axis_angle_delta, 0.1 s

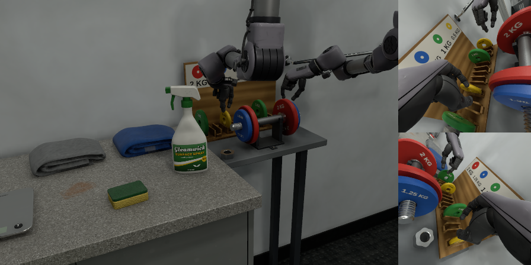R 457 -52 128, 25 18 -95, 41 87 27, 12, tips 15 27 124, 22 65 125, 5 44 74, -11 40 66, -27 37 60. L 417 228 126, 18 -1 -98, -78 61 -15, 11, tips 15 -28 124, 22 -66 125, 5 -43 74, -11 -40 66, -27 -38 59. Base. Camera -819 595 529, 91 -19 -36, -22 -97 -5

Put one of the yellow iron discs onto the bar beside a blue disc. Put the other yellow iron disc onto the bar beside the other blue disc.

right position: 5.3 -0.1 -0.2; rotation: -0.49 -0.53 0.70 12.1; gripper: 1.2; thumb: 0.1 0.1 0.0; index: 0.0 0.0 0.0; middle: 0.0 0.0 0.0; ring: 0.0 0.0 0.0; little: 0.0 0.0 0.0
left position: 4.9 -1.4 -0.1; rotation: 0.36 -0.49 -0.80 15.7; gripper: 1.2; thumb: 0.0 0.0 0.0; index: 0.0 0.0 0.0; middle: 0.0 0.0 0.0; ring: 0.0 -0.1 -0.1; little: 0.0 0.0 0.0
